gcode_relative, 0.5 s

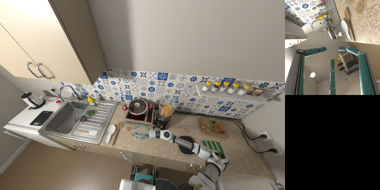R 383 137 1168, 3 97 -24, -80 -12 -58, 50, tips 0 -31 199, 27 16 200, -27 16 200. Base. Camera 55 4 2032, 67 11 -73, 16 -99 0

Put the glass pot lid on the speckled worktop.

G91 G1 X2.4 Y7.5 Z-1.8 A2.3 B0.6 C0.7 S50.2
